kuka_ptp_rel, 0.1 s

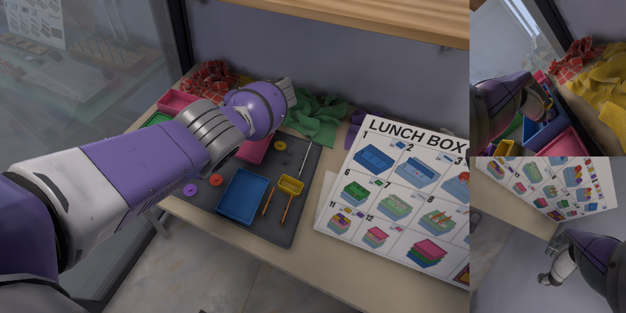R joints -12 147 23 132 114 -79 71, 261 -273 281, -79 -25 -55, 60 -48 -64, 46, tips 15 16 124, 21 78 125, 4 78 125, -12 79 122. L joints 77 -3 -28 22 -31 -85 102, 629 258 48, 2 27 -96, -17 -95 -27, 5, tips 15 -33 125, 16 -61 126, 6 -43 74, -10 -40 66. Torso joints 468. Base. Head 24 54. Camera 136 29 566, 54 24 -81, 41 -91 0

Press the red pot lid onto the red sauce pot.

R: PTP_REL {A1 -0.20, A2 -0.03, A3 -0.10, A4 -0.05, A5 -0.14, A6 0.11, A7 -0.01}
R: GRIP(46.1)
L: PTP_REL {A1 -3.38, A2 2.13, A3 0.19, A4 8.95, A5 0.19, A6 -3.55, A7 -2.77}
L: GRIP(4.9)
